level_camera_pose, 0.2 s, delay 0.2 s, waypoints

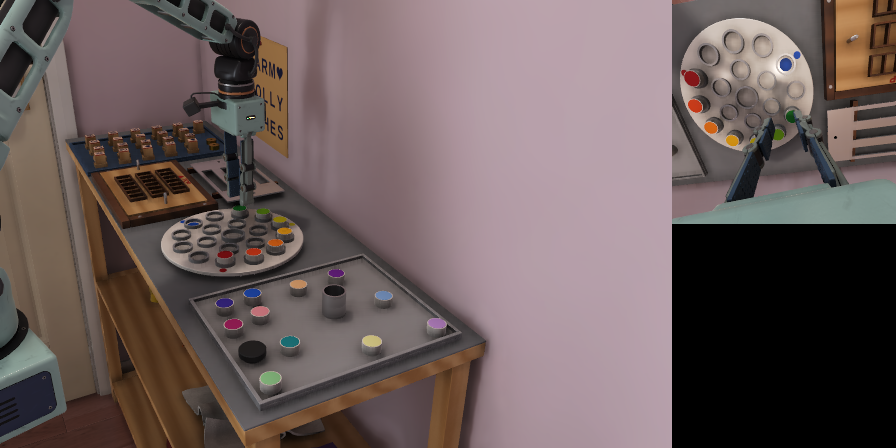R -168 492 1143, 0 100 0, -60 0 80, 36. Camera 568, 1 44 90, 100 -3 0
R458623536500600500440500580036

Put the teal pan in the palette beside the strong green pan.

R465623513
